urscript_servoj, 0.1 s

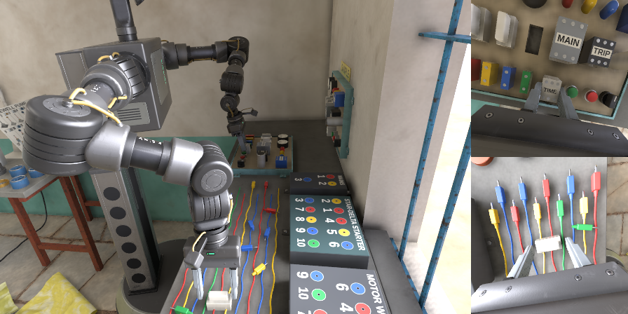R joints 102 93 -128 107 -70 -19 23, 272 -644 40, -3 -21 -98, -99 15 0, 62. L joints 91 9 -117 119 -66 -24 3, 422 83 51, 21 -5 -98, -26 -97 -1, 31. Torso joints 751. Base. Camera 312 -1071 555, 5 90 -43, 99 -10 -8
servoj([1.7822, 1.6199, -2.2318, 1.8666, -1.2246, -0.3317, 0.3939]) # right
rq_move(111) # right
servoj([1.5933, 0.1558, -2.0490, 2.0807, -1.1553, -0.4205, 0.0451]) # left
rq_move(184) # left
set_torso([0.751])
set_base([0.000, 0.000, 0.0000])

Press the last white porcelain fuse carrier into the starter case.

servoj([1.7799, 1.6123, -2.2334, 1.8600, -1.2205, -0.3277, 0.3947]) # right
rq_move(185) # right
servoj([1.5619, 0.1639, -2.0600, 2.0467, -1.1290, -0.4282, -0.0097]) # left
rq_move(208) # left
set_torso([0.750])
set_base([0.000, 0.000, -0.0003])
